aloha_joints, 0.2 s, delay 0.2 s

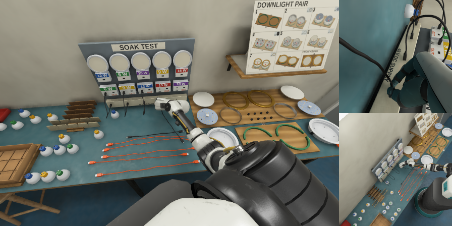R joints 16 21 76 49 -34 -101, 605 -377 52, 72 -41 -56, 49 87 0, 0, tips 16 39 123, 16 55 124, 6 44 70, -10 40 62, -21 40 56. Torso joints 438. Base. Head -36 50. Camera 54 -49 717, 52 -38 -77, -59 -81 0
[0.276, 0.364, 1.322, 0.860, -0.589, -1.766, 0.00, 0.016, 0.039, 0.123, 0.016, 0.055, 0.124, 0.006, 0.044, 0.070, -0.010, 0.040, 0.062, -0.021, 0.040, 0.056, 0.438, 0.000, 0.000, 0.000, -0.629, 0.868]

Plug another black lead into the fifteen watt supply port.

[0.311, 0.371, 1.274, 0.895, -0.588, -1.804, 0.00, 0.019, 0.066, 0.110, 0.021, 0.030, 0.111, 0.006, 0.044, 0.066, -0.010, 0.040, 0.058, -0.021, 0.040, 0.054, 0.438, 0.000, 0.000, 0.000, -0.629, 0.868]
